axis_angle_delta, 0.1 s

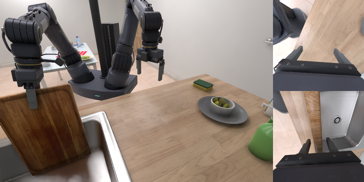R 535 97 1058, 22 -6 -97, 70 70 12, 55. L 206 417 1061, 0 0 -100, 33 94 0, 110. Camera 761 567 1318, -80 -31 -52, -35 94 -2

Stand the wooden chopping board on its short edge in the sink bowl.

right position: -0.2 0.1 0.7; gripper: 9.5
left position: 0.0 0.0 0.0
